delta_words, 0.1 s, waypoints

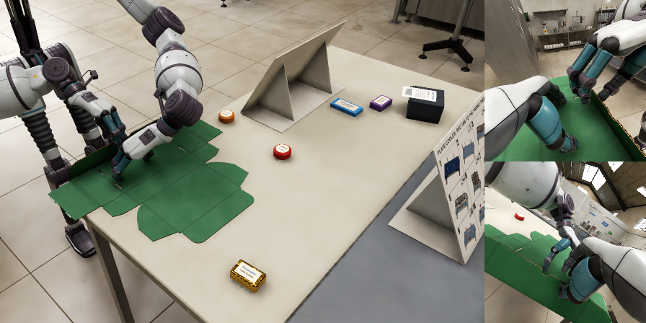R -390 738 1009, 27 93 -23, 71 -36 -61, 30, tips 21 35 152, 30 85 155, 6 85 154. L -335 790 957, -36 90 25, 66 5 75, 84, tips 22 -7 153, 30 -109 155, 6 -114 154. Base. Camera 1618, 0 63 77, 100 0 0

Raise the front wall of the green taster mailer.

R left 32 down 14 away 25 tipaway 2 ccw 3 tipleft 2 close 6t501504499i500496499m500498499 L right 1 down 4 away 7 tipaway 2 tipright 1 close 7t500500500i500500500m499515501 B500501500
